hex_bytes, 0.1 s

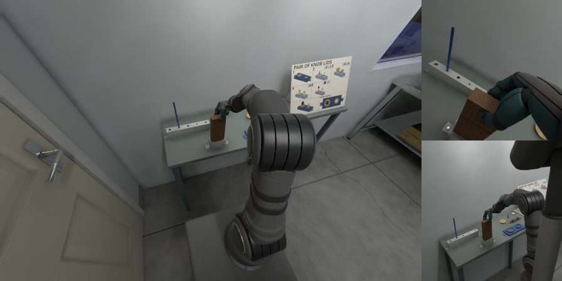R 33 483 536, -32 94 -8, -25 0 97, 20, tips 11 21 104, 19 53 105, 3 53 106. Camera 1450, 0 77 64, 100 0 0

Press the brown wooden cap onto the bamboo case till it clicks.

7FE800816800800800F03800800800800800800800800800
